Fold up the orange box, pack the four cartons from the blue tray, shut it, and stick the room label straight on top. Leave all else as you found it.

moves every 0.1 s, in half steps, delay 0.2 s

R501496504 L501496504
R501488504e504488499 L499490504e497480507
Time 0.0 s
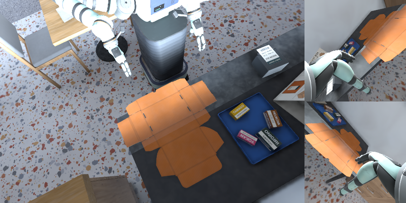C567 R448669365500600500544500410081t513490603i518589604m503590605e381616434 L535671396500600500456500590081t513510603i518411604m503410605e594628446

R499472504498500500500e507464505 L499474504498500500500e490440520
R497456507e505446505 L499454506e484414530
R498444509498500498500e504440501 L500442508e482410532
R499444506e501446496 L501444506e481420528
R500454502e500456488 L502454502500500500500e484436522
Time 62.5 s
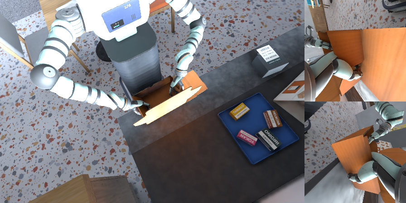C567 R461719322520590462587501549037t514528604i517577605m504578605e389619326 L516718348541572444591473532019t513471605i518460597m503419605e545691444

R501512504
R499512504497500495500
Rt502525489i500481500m500492500
hold
hold
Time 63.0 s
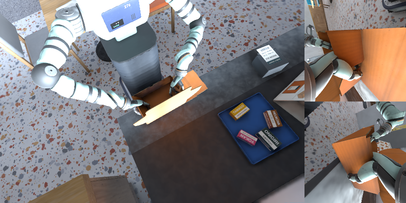C567 R461719322521589460587501548036t513527604i517575605m504577605e391619326 L516718348541572444591473532019t513471605i518460597m503419605e545691444

hold
R501506504499498496500t502513495i500491500m500497499
R499502506t501500500i499500500m500501500
R499498506500498498500t500499500i500501500
R499494506504498499500t500499500i500501500m500502500
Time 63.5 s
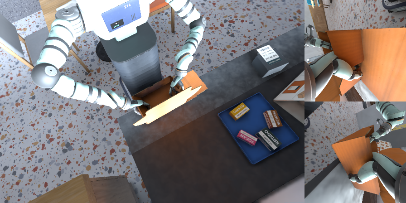C567 R461719322521590461588501548037t512526604i518575606m504576606e391619326 L516718348541572444591473532019t513471605i518460597m503419605e545691444

R498490509511498502500t500499500i501501501m500502500
R496488509516500507500t500499500i500501501m500503500
R495486507518500511500t500486500i500505500m500508499
R497482507521498512500t500472500i500506499m499512499
R497480505523500512500i501508498m499511499e467528500 L505514503502498498500
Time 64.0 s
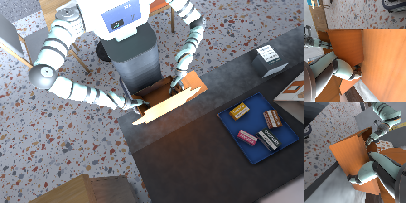C567 R461717324517594469587500549047t512522604i517582606m504581606e388620326 L516718348540572443591474532020t513471605i518460597m504418605e545691445

R496480503522500510500t500485499i501507497m499505499e476524501 L505514503502496502500
R496480501520500510500t500496500m500498500e488514500 L507514503503496504500
R498478500518500511500m500495500e498506500 L507516503503498504500
R500486500512500508500t500501500m500494500e502504500 L507516503503498504500
Ri500501499 L507516503503496504500
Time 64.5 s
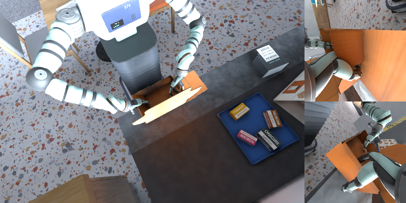C567 R459713325507599489587500549081t512497604i518591603m504591605e381624327 L516719348538574444591478534019t512472605i518461597m504418605e545691445

Ri500501500 L505516503505496505500
Ri500500501m500497501 L504516501505498505500
Rm500497501
Rm500497501
L504514501504500497500
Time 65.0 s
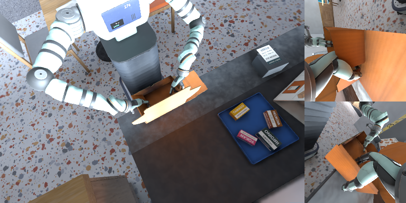C567 R459712325504600492587500549077t512498604i518590604m503587605e382624327 L516719348534577446592485537019t511471604i518462596m505418605e545691446

Rm500497500
hold
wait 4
L505516503502500502500
L505518503503498504500
L505518503503498505500
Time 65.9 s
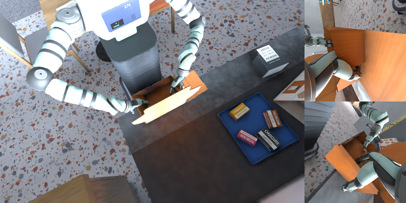C567 R459712325504600492587500549076t512498604i518588605m503586605e382624327 L516719348535577446592485537019t510471604i518462596m505417605e545691446

L505518503503498505500
L505518503501496506500
L505518503501498504500
L505518503500500502500
Lt506489497m496496499
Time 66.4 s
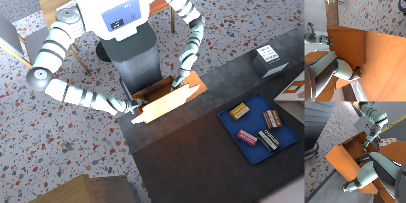C567 R459712325504600492587500549076t512498604i518588605m503586605e382624327 L516720348531579447591492540019t510471604i518462596m506417606e544692448

L504518501502502498500t508489497m493494498
Lt510489497m492493498
Rm500499501 Lt511489497m493493498
Ri500499500 Lt511489497m501500500
Rt500506500i500494500m500499500 Lt512490497m505504501
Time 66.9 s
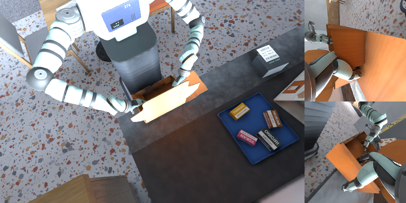C567 R459712325504600492587500549076t512498604i518588605m503585605e382624327 L516720349530580448591493541022t510471604i518462596m500412604e545692448

Ri500489500m500500499
R502498502500502500500t500506500i500501500m500501500
R502496502i500499501m500499500 Lt506489497m502503501
R502496500498502498500t500506501i500498502m500497501 Lm504505502
R504496499t500507500i500493501m500495500 Lm504506502
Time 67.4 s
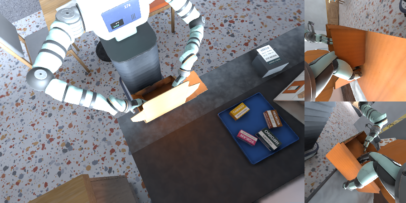C567 R459712325505600492588500548068t513503604i518582605m503585605e382624327 L516720348530580448591492541021t511471604i518462596m502413604e545691448

R504502499496502499500i500494500 Lt507489497m505507502
R502514498493502497500 L505516503m505508501
R501522494493500497500t500504500i500495500m500496500
R501526494493500497500t500504500i500495500m500496500
R501520496493500497500t500504500i500495500m500496500
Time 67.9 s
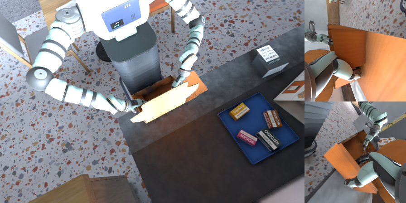C567 R460713325506599489588500547057t513511604i518580606m504581605e382624327 L516720348530580448591493541020t511471605i518462596m503415606e544692448

Rt500504500i500495500m500497500
Rt500492500i500495499m500496500
hold
Ri499496499
Rt500501500i499498500
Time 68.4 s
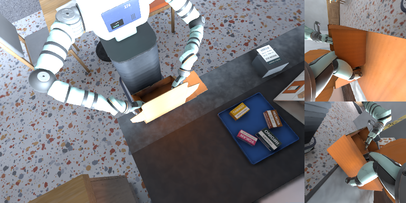C567 R460717323508599485588500547048t513514605i518575606m504575605e382627326 L516720348530580447591493541020t512471605i518462596m504415606e544692448

Rt500504500i500499501m500495500
hold
Rt500504500m499500500
Rt500504500i499500500m500501500
Ri500501500
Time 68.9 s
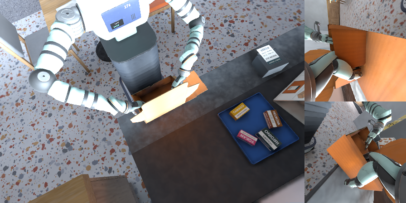C567 R460717323508599485588500547050t513510605i518574605m504573606e382626326 L516720348530580447591493541020t512471605i518462596m504415606e544692448

Rt500503500
Rt500503500
Rt500503500i500501500
Rt500503500
Rt500503500
Rt500503500
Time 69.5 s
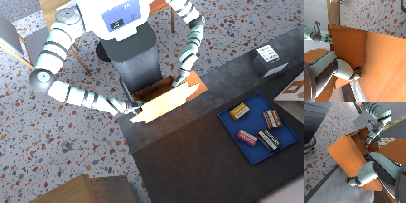C567 R460717323508599485588500547047t513516605i518576606m504574605e382626326 L516720348530580447591493541020t512471605i518462596m504415606e544692448

Rt500503500
Rt500503500
Rt500503500
Rt500503500
Rt500503500
Rt500503500
Rt500503500
Rt500503500
hold
Rt499502500
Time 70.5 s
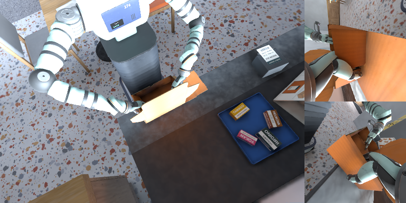C567 R460717323508599485588500547039t513524605i518576606m504574605e382626326 L516720348530580447591493541020t512471605i518462596m504415606e544692448

Rt499502500
Rt500503500
Rt500503500
Rt500503500
Rt500501500
Rt501508497i500494500m500496499
Rt502519492i499486500m500492499
Rt503528485i499479498m500488498
R502498502t503526487
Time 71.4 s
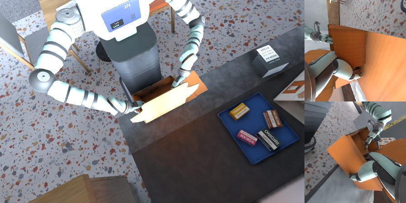C567 R460717323508599485588500547032t513529604i518575605m504573605e382626326 L516720348530580447591493541020t512471605i518462596m504416606e544692448

Rt503525487i500486497m500492498
Rt502521490i500491498m500494499 Lt504488497m498493499
Ri500491498m500495500 Lm497488498
Rt502519491i500490498m500496500 Lm495485497
Rt502520490m500496500 Lm496484496
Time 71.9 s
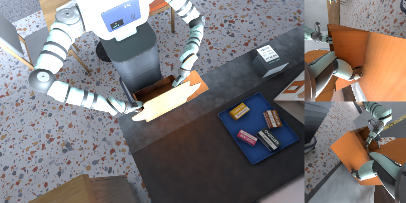C567 R459717323508599485588500547005t514542600i517559604m504560603e382627326 L516720349529580447591493540018t512472605i518462596m504419606e545692449

Rt502521489i500489497m500495499 Lm500499500
Lt506488497m503507502
Rt502521488
R507498503498500498500m500495498
R507500505489500494500 Lt505488497m502506501
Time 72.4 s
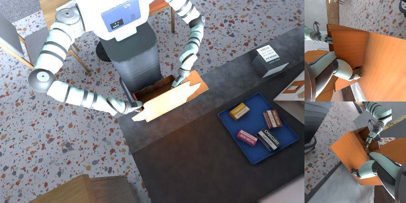C567 R459717323508599485588500547004t514542602i518559605m503559604e382627326 L516720349530580448591492541023t511472605i518462596m502409604e545691448

R507502507477500488500 Lm502509501
R508502509473500485500t502521488 Lt506488497m503511501
R508502511473500485500 Lm502511501
R505506507479500488500 Lt507487497m502508501
R505512503484500493500t503525485m500497499 Lm502503500
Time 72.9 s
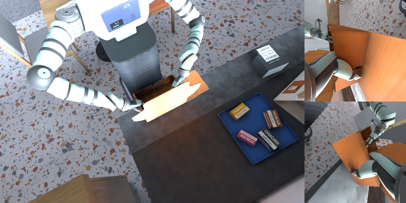C567 R459717323516594470588500547004t514541603i518558604m503558603e385621326 L516720349530580448591492540020t511473605i518463596m504417605e545691448

R502516502487498495500i499491497
R502520502489498494500
R502520500491498494500
hold
hold
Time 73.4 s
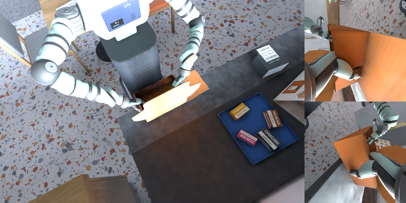C567 R460717324519590460589501545004t514539604i517555604m503556603e393615327 L516720349530580448591493541018t511472605i518462596m504420605e545691448

R502518500t501517492i500493500m500494502
Rt497488500i501493500m500492501
Rt498489500m500492501
Rt499490499m500492500
Rt499486500i500495500m500492501
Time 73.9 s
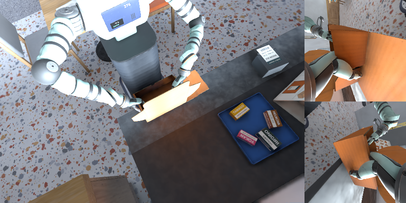C567 R460718324520589460589501546006t513534604i518553605m503553605e394615327 L516720349530580448591493541018t511472605i518462596m504420605e545691448

Rt499494501m501492500
Rt499499501i500495500
hold
hold
hold
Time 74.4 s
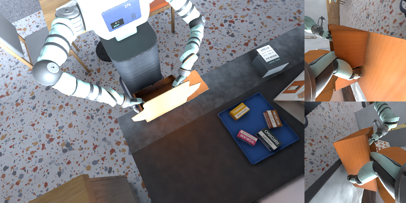C567 R461718324522589460588500547013t511524604i519549606m504549607e394616327 L517720349530580448591493541018t511471605i518462596m504420605e545691448

hold
R491518494e489520496
R491520494e489524496
R491524494e495524497
R491526494e495526497
Re491526496
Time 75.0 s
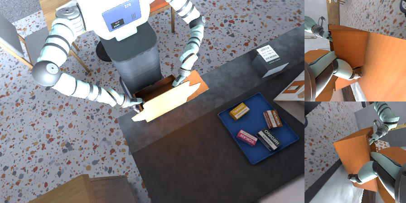C567 R461718325522589460588500547010t511526604i519549606m504548607e393617327 L517720349530580448591493541018t511471605i518462596m504420605e545692448

hold
hold
hold
Rt501501500i500505500m500506500
Ri500507500m500508500
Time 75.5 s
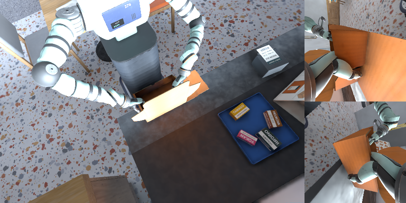C567 R461718325521589460589500547010t511526604i519548605m504548607e392618326 L517720349530580448591493541018t511471605i518462596m504420605e545692448

Ri500507500m501508499
Ri500506500m501507500
Rt500498500i500501500m500502499
Rt499497500i499498500m499499499
hold
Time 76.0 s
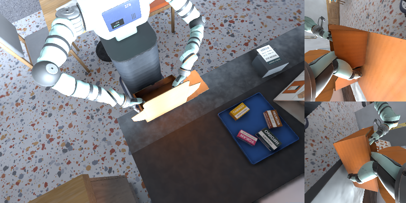C567 R461718325520590460589500546018t512526604i519556605m505557607e392618327 L517720349530580448591493541018t511471605i518462596m504420605e545692448

Rt499497500
hold
hold
L502514498500504490500
L499512496498508480500
L499510494497510476500
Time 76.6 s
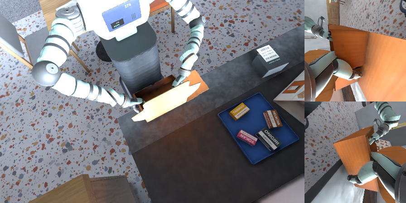C567 R461718325520590460589501546019t511523604i518554605m504555606e392617327 L517720349530580448591493541018t511471605i518462596m504420605e545692448

L499508496499510476500t502487497m499492501e493504493
L499508496499510476500t500487496m499491500
L497508495498508480500t499487496m500489500
R493516493 L499510494498502490500t498487496m502488499
R495510495 L501512494500496500500t496487496m505486498
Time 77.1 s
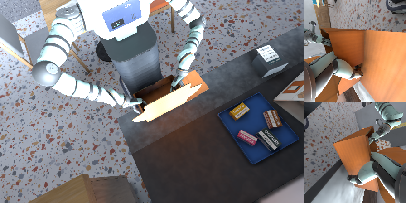C567 R461719325520590460589501546020t511522604i518554605m504555606e392618327 L517719349538574444592477533019t514472606i518461597m502419605e545691445

R495504495 L501514496499496504500t496487495m508485498
R496498499 L499514496499496504500
R498494500495500497500 L500514498498496502500
R498490502 L500514500498498502500
L500514500501498504500
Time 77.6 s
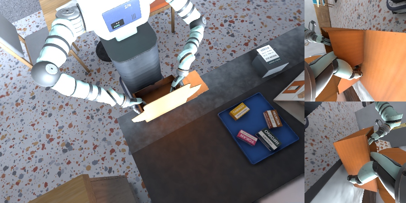C567 R461718325521589459589501546020t511522604i518554605m504555606e392617327 L517719348537575445592480535020t513471605i518461597m503416604e545691446

R500496500500500498500 L500516500501496506500
L500516500500496508500
L500516500500496508500
L502516502501498506500
L502516502501498506500
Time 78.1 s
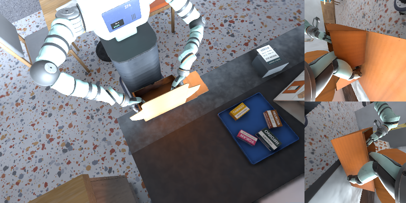C567 R460717325521588458589500546020t511522604i518554605m504555606e392615327 L517720349533578446591488539020t510471605i518461597m505414604e545692447

hold
hold
R500494500t501498500i500504500m500503500 L500508500t504492498i499505497m498503501
R500488500t501493500i500510500m500508500 L500500500t502497499i500502499m499502501
R500484502t501487500i500515500m500513500 L500496500t500501500i500499500m500501500
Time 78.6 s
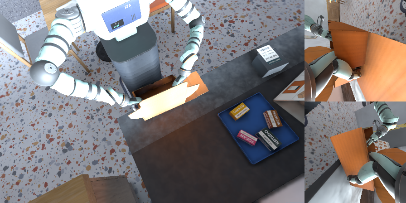C567 R460717325522588458589500546020t511522604i518554605m504555606e392615327 L517720349530580448591493541022t509470605i518462596m506409603e545692448

R499484504t501483500i500518500m500515500e486498501 L500486502t499501501m501499500
R497480505506504501500t501482500i500518500m500517500e482494502 L500456502t498501501i500498500
R493476505510508500500t501484501i500518500m500519500 L498428502t499501502i500498501
R489474508515508501500t500485499i500514499m500518499 L496424501500498502500t500515502i500491500m499527496
R489472508519510502500t500489498m500512499 L489432496505496505500t502525500i499481498m498546480e514478467
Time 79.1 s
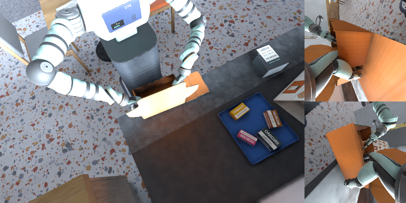C567 R460713325521589460589499545054t513506605i518574606m504572606e390613328 L517716349530580448591492540025t509473606i518460597m506410604e546690447

R489472506521512502500i500504498 L476454491512490510500t503528498i498473497m499545474
R487470507521512502500 L461474487518484517500t503523497i498469506m501529470
R487470507519512502500 L454484485522482520500t502516497i496476509
R487472507519512502500 L452486485522482520500t501510498m501505486
R487472505519510502500 L452486485522482520500i497495503m500503493
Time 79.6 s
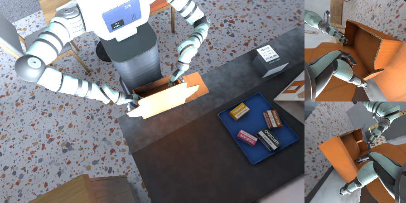C567 R457706327516595474594494535081t513490603i518586605m504590605e382609329 L512701347527586457588496547041t511500606i517434597m504458580e549685438

R482472502518510500500 L455486487522482520500t501503499m500501494
R470474492518512496500 L455486487522480520500m500500496
R458476484515514493500 L454488485520482520500
R450478475512514489500 L461500487518484519500t500501500e473502469
R445480470512512487500 L468520492515486515500m500500499
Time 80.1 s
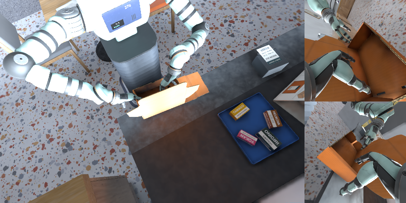C567 R452699327514598489597489523081t513490603i518586605m504590605e371607332 L499698344516597481579499562056t513510603i513419605m505464564e545681423

R443480469512512487500 L481554496508492509500
R445480468512514487500 L494580499503498504500t500498501
R455480466510512488500 L500582502t500497501
R464480460508510490500 L501572504t500496501
R478480451504508491500 L503554504t500496501
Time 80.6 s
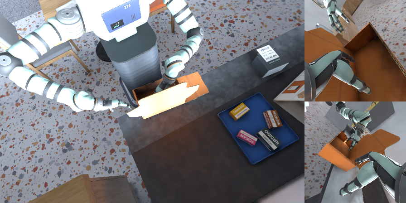C567 R437693319524597498597476508081t513490603i518586605m504590605e349616341 L491709341506600494572500569057t513510603i513419605m505464563e538686421

R487480444502506491500 L500536502t500496501
R493480442500504492500 L500520502t500496500
R497484444498504492500 L502518502t500495500
R500492461 Lt501490502i501508501m500500499
Lt502481503i502516501m500500497
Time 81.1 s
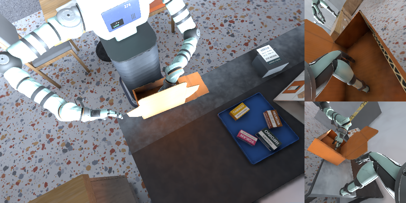C567 R431688305533595500595467501081t513490603i518586605m504590605e346619343 L491720341505600493572501569053t511507604i511419605m505464563e535690424

Lt502478503i502518501
Lt502480503i502516501m500500497
Lm500500497
Lt502481502i502516501
Lm500500497
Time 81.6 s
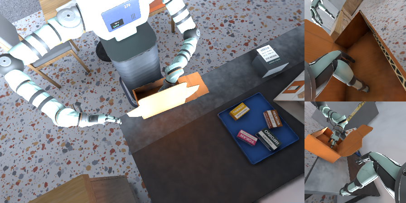C567 R431687300534594500594466500081t513490603i518586605m504590605e347620342 L490720341505600493573501569052t511506604i512420605m505463560e535690424

R504496499
hold
R504498501 Lm500500498
hold
hold
Lm500499498
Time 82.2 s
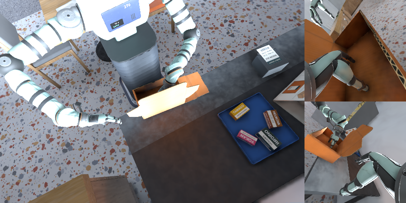C567 R431687300534594499594466500081t513490603i518586605m504590605e347620341 L491720341506600493572501569051t511505604i512420605m505463556e535690424

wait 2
R542498506500506500500
R575500516500510500500
R557500542500512500500
R525502566500514500500
R503504575500522502500
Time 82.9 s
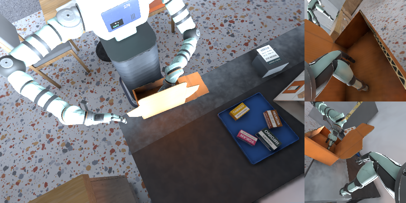C567 R439687302534594498594466496081t513490603i518587605m504590605e351620339 L490720341506600493572501569051t511505604i512421605m505462553e535690424

R497502576501528504500i501503499
R508498570503532505500i501504499
R518498562504532507500
R527498554502534508500i502504498 Lt502484502i502514501
R536496550502534508500
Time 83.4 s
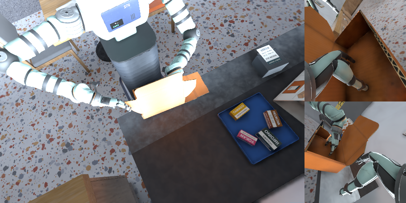C567 R442688320531595492591468474081t513490603i517587605m504590605e350612342 L490720341506600493572501569050t511504605i512421605m505462553e535690424

R544496544504532507500i502504499
R550496537503532505500i503504499
R558496527501534504500
R565494520498534502500
R569496507498534500500
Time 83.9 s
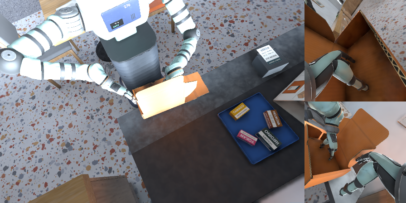C567 R451688332522596486579474445081t513490603i517590604m504590605e366606334 L490720341506600493572501569050t511504605i512421605m505462553e535690424

R572498492498532500500
R576502471498530498500i501501499e599508495
R570506464498524498500e582508500 Le491512508
R524502506500502500500e529502500 L505520503
R472496555505480503500i500501500e473494499
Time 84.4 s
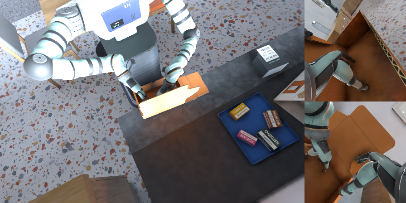C567 R468687331516596479558473423081t513490603i519590604m504590605e395609328 L490720341506600493572501569050t511504605i512421605m505462553e535690424

R452494565507470505500e449490500
R452494556507466507500i499499501e445486503
R462496544507468505500i499498501e466464513
R476498535507472503500e536398540
R481500526507476505500e616348583
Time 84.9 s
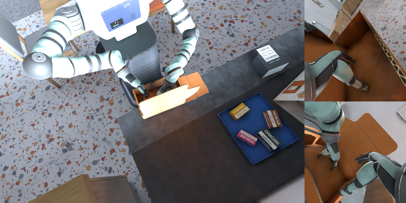C567 R464687341516597484570478432081t513490603i519591603m504590605e391607329 L491720341506600493572501569049t511503605i512421605m505462553e534690424

R485496507504486507500e613378586 Lt502484501i502515500
R491494498e554446546
Re517486515
Lt501487501i501510500
Lt501489501i501507501
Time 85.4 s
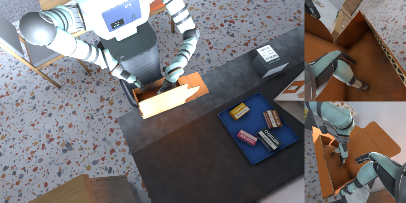C567 R459687347515598490581482444081t513489603i518589604m504590605e408582343 L491720341506600493572500569046t512502605i512424605m505462553e534690424

Lt502491501i501504501
Lt502492501i501502501
hold
Lt502494501i501501500
Lt502495501m500500501
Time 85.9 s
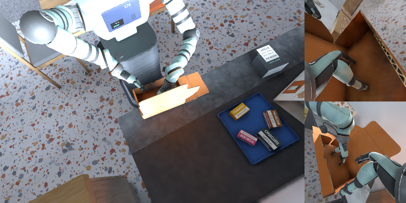C567 R459687347515598490581482444081t513489603i518589604m504590605e408582344 L491720341506600493572501569046t511502605i512425605m505462553e534690424

Lt502496501i501499500m500500502
Lt502498501i501498501m500501503
Lt501498501i500497501m500501503
Li501497500m500501503
Lt501494500i501501500
Lt501490501i501505500m500499500
Lt501486501i501509501m500500498
Lt501488501i501507501
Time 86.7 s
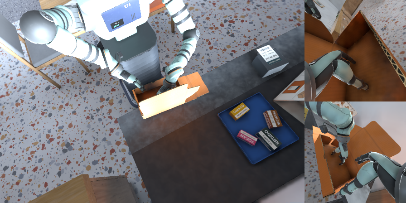C567 R459687347515598490581482444081t513489603i518589604m504590605e408582344 L491720341506600493572501569045t511503605i512425605m505464557e534690424

Lt502491501i501503501m500500498
Lt502493501i501502500m500500498
Rt500510501i500493501m500495500 L504522499t502495501i501500500m500499499
Rt500516501i500487501m500489500 L505522497502496500500t502497501i501499500
Rt500516501i500486500m500487500 L509520494502494500500t501497501i500497501m500500502
Rt500507500i500490500m500487500 L511520492502492498500t501498500i500496500m500500503
